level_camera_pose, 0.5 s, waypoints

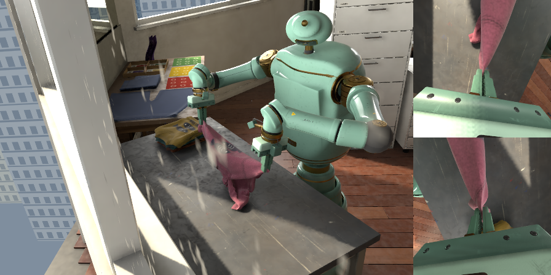R -73 676 1432, -2 99 -17, -88 -10 -47, 5. L 147 676 1029, -13 99 7, 88 8 46, 4. Base. Camera 1676, -4 47 88, 100 8 0
R482669608498599483412490453005 L537669507487599507588508546004 B500500500

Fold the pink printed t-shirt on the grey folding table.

R488648612495597475413483453007 L543648510478597510587515546001
